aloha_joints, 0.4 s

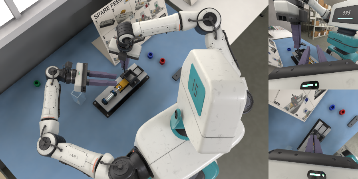R joints 113 12 -108 84 -66 81 115, 470 -19 144, 0 0 -100, -74 -67 0, 4. L joints 65 37 -68 70 -31 92 -77, 424 67 166, -52 -84 -17, -84 47 25, 30. Torso joints 305. Base. Camera 0 277 1197, 30 -24 -92, -53 -85 4
[1.126, 0.645, -1.180, 1.221, -0.544, 1.612, -1.340, 0.23, 1.973, 0.201, -1.882, 1.459, -1.147, 1.408, 1.999, 0.03, 0.305, 0.000, 0.000, 0.000]

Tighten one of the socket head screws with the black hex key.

[1.126, 0.644, -1.180, 1.221, -0.544, 1.611, -1.340, 0.23, 2.049, 0.170, -1.988, 1.457, -1.050, 1.337, 2.732, 0.00, 0.305, 0.000, 0.000, 0.000]
